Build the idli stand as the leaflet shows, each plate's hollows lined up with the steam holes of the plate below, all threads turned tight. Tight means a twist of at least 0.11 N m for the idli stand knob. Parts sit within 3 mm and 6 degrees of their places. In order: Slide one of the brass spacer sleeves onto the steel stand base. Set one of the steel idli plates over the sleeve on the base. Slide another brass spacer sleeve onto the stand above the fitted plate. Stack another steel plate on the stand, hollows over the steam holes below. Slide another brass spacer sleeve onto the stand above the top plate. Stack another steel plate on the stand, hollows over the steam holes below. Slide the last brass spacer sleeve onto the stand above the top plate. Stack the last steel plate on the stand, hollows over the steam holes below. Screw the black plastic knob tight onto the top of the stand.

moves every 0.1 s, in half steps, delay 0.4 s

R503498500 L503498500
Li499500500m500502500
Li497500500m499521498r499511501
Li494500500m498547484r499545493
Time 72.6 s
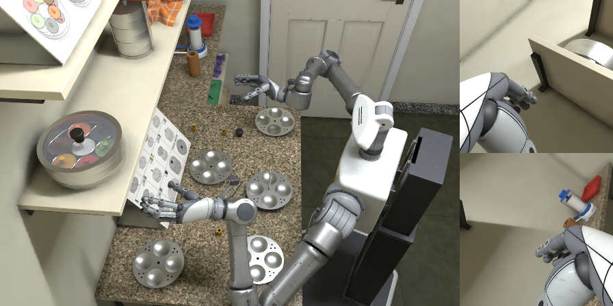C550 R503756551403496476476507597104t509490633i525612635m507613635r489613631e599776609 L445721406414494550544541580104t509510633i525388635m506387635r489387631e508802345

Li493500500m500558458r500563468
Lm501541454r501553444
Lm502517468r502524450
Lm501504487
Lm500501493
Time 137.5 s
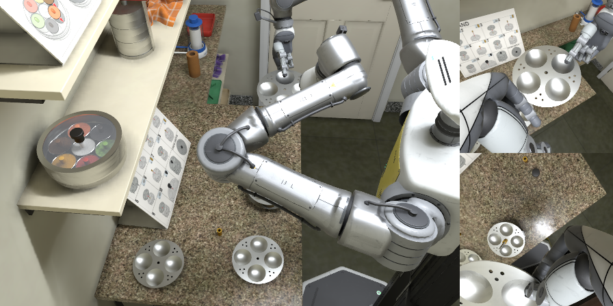C550 R538710513513538409497592538000t517544634i518556635m507548567r489546560e617637541 L562688467555578532583453471013t515470634i516429636m507453580r489456571e492665391

Rt501532484
Rt501532484
Rt501532484
Rt501532484
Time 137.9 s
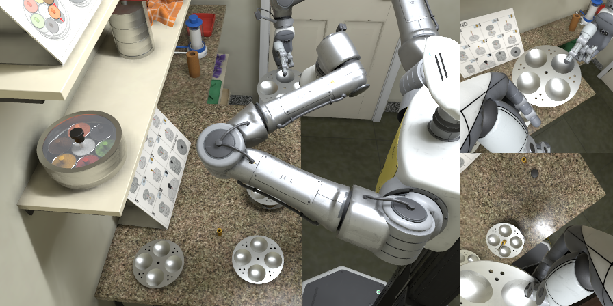C550 R539711515513538408497592538000t517544634i518556635m507548567r489546560e618636541 L562689469555578531583453471013t515470634i516429636m507453580r489456571e492664391

R501500496t501532484
R500510487t501532484
R497526479498500499500t501532484
R492544475t501532484
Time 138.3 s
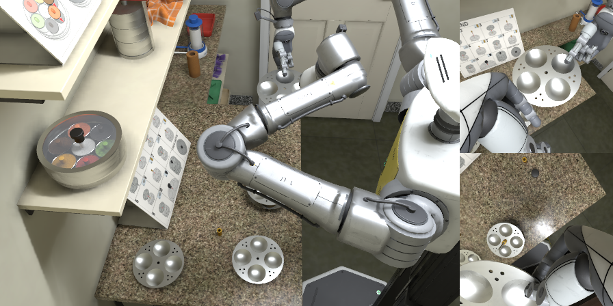C550 R539710514513538409497592538000t517544634i518556635m507548567r489546560e618637541 L562689468555578531583453471013t515470634i516429636m507453580r489456571e492664391

R491556474498500499500t501532484
R489568470496500499500t501532484
R488578464t501532484e449526501
R487588460497502500500t501532484
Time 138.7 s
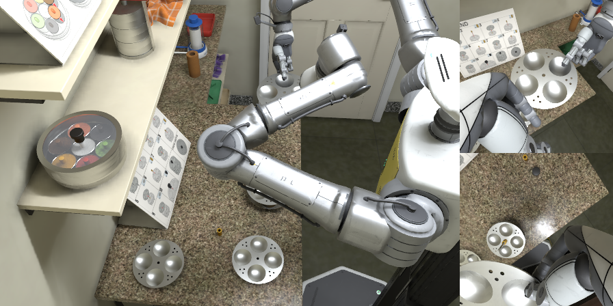C550 R538714512514538408497593538000t517544634i518556635m507548567r489546560e616637541 L562689468554578532584453471013t515470634i516429636m507453580r489456571e492664391

R486592457497502500500t501532484
R486594457497502500500t501532484 L503498497
R485596459496502502500t501532484
R485596461495502503500t501532484e440558497
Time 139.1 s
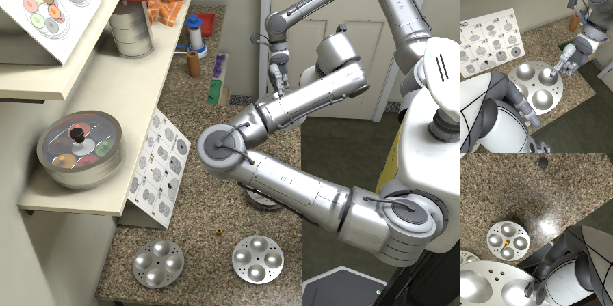C550 R535730506515535408498594535000t517544634i518556635m507548567r489546560e609642542 L562689468554578531584453471013t515470634i516429636m507453580r489456571e492664391

R485596461495502503500t501532484 L501498498
R486590464495502503500t501532484 L501498498
R489586467t501532484
R492574472497502503500t501532484 L504498498
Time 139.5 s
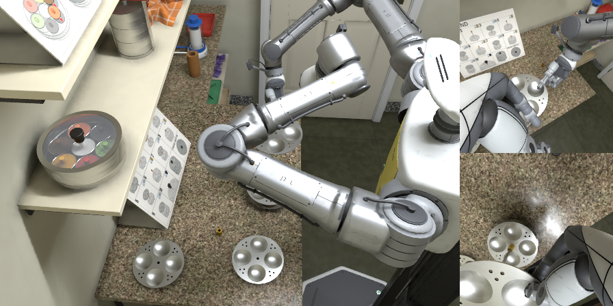C550 R532750498514532406498595532000t517544634i518556635m507548567r489546560e598651542 L562689468554578532584453471013t515470634i516429636m507453580r489456571e492664391

R494562476497502503500t501532484
R496548483497502503500t501532484e478542492 L504498498
R496536489t501532484e481532492
R500518494500502503500t501532484e490518497
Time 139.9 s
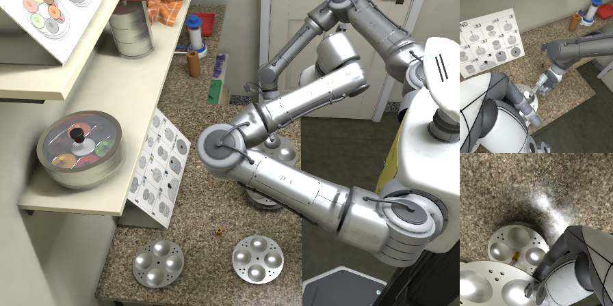C550 R529769491513529405497596529000t517544634i518556635m507548567r489546560e588664541 L562689469554578532584453471013t515470634i516429636m507453580r489456571e492664391

R501506496t501532484
Rt501532484
Rt501532484
Rt501532484
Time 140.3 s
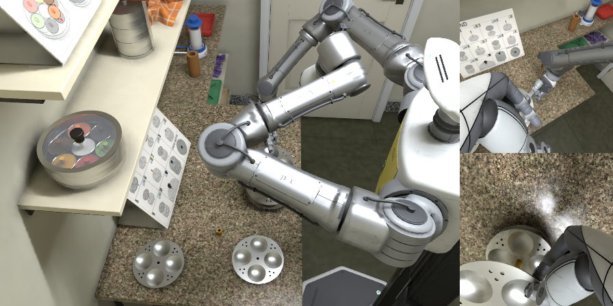C550 R528779489512527405496596527000t517544634i518556635m507548567r489546560e583673540 L563689469554578531584453471013t515470634i516429636m507453580r489456571e493664392

Rt501532484
Rt501532484 L501498496
Rt501532484
Rt501532484
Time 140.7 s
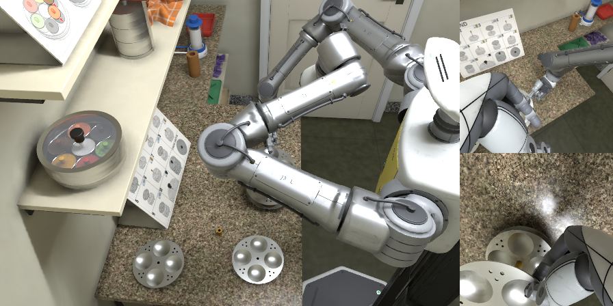C550 R528779489511528405495596527000t517544634i518556635m507548567r489546560e583673540 L563689469554578532583453471013t515470634i516429636m507453580r489456571e493664392

Rt501532484
Rt501532484
Rt501532484 L501498496
R503502497500498500500t501532484
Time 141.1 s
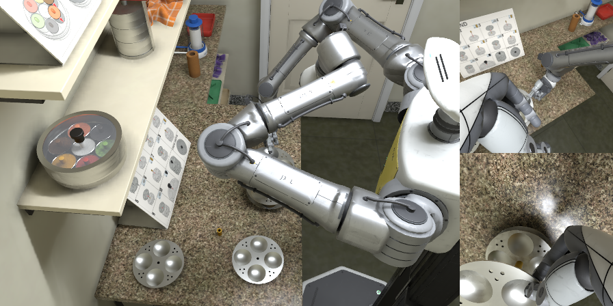C550 R528779489511528405495596527000t517544634i518556635m507548567r489546560e583673540 L563689469555578532583453471013t515470634i516429636m507453580r489456571e493664392

R503510497500494500500t501532484
R501514496500494500500t501532484
R501516496t501532484
R501514496t501532484
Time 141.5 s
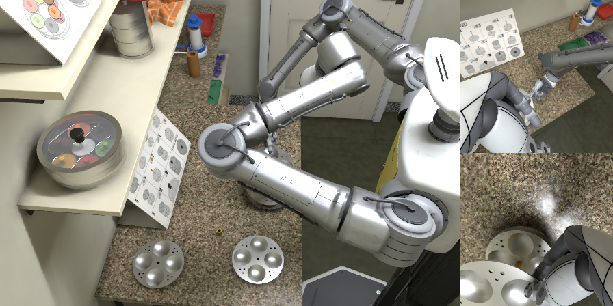C550 R528779489511528405495596527000t517544634i518556635m507548567r489546560e583673540 L563688469554578532583453471013t515470634i516429636m507453580r489456571e493664392

R503512497t501532484
R503510497t501532484
R503510497t501532484
R501506496t501532484
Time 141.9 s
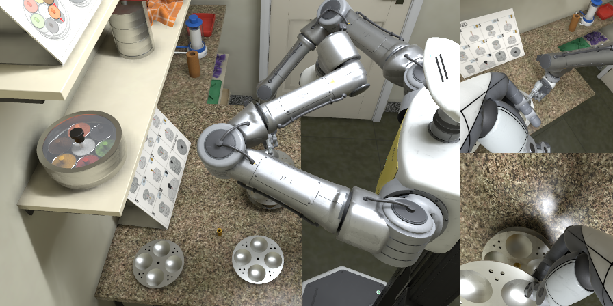C550 R528782489514528405495596527000t517544634i518556635m507548567r489546560e582676539 L562688469555578532583453471013t515470634i516429636m507453580r489456571e492664392

Rt501532484
Rt501532484
Rt501532484
Rt501532484
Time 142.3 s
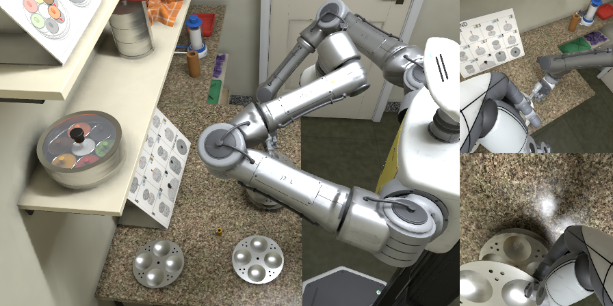C550 R528785488514528405494596527000t517544634i518556635m507548567r489546560e581678539 L563688469554578532584453471013t515470634i516429636m507453580r489456571e492664392

R501506498t501532484
R501520498t500532484
R503534497t500532484
R501544496t500532484
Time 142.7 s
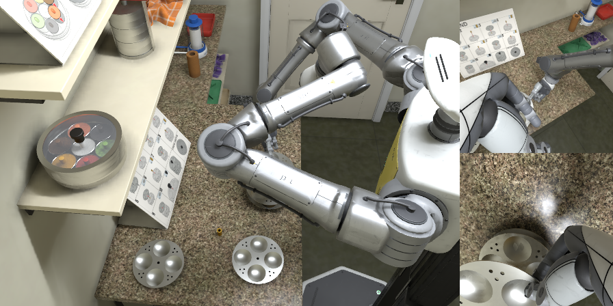C550 R528785488514528405494596527000t517544634i518556635m507548567r489546560e581679539 L562688469555578532583453471013t515470634i516429636m507453580r489456571e492664392

R501548496t500532484
R501546496t500532484e482540485
R501538496t500532484e488534487
R503530497502500501500t500532484
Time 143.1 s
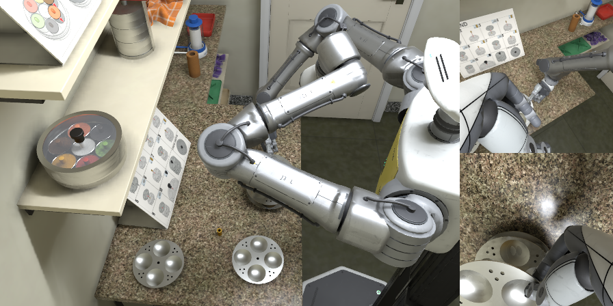C550 R528791488514528405495596527000t517544634i518556635m507548567r489546560e580682538 L562688469554578532584453471013t515470634i516429636m507453580r489456571e492664392

R503518497t500532484
R503506497t500532484
Rt500532484
Rt500532484
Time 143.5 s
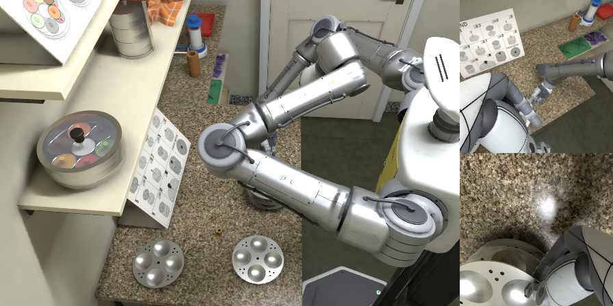C550 R528800488514528405495596527000t517544634i518556635m507548567r489546560e578690536 L562688469554578532584453471013t515470634i516429636m507453580r489456571e492664392

Rt500532484
Rt500532484
Rt499525489i504477489
Rt499509497i501492497
Rt500499500i499500500
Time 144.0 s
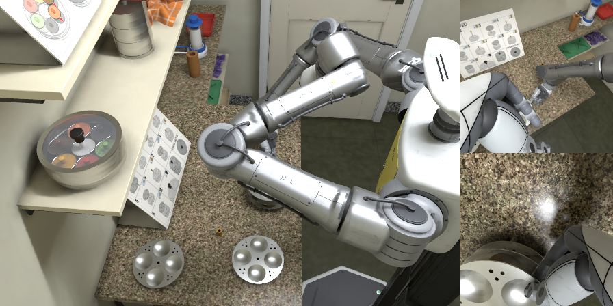C550 R528802488514528405494596528000t517544634i518556635m507548567r489546560e578692535 L563688469555578532583453471013t515470634i516429636m507453580r489456571e492664392

Ri499500500
Ri500501500
Rt500500499
Rt500498499i500503499
Rt499495500i499505499m500499503r500499503
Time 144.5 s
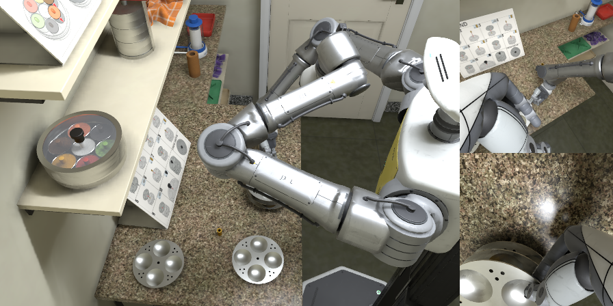C550 R528802488514528405494596528000t517542634i518557635m507548567r489546560e578692535 L562688469555578532583453471013t515470634i516429636m507453580r489456571e492664392

Rt499495501i499507500m500499505r500498506
Rt500497501i499507501m500497506r500497507
R501498498i500503501m500499507r500498507
R500496506m500500505
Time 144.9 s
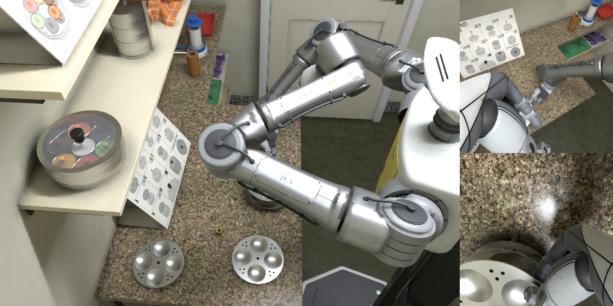C550 R528802488514528405494596528000t517540633i518559635m507548567r489546560e578692535 L562688469555578532583453471013t515470634i516429636m507453580r489456571e492664392

R501492514m500501504r500500503
R505490525i499500500
R504490535m500500502
R507488545m500500502r500500501
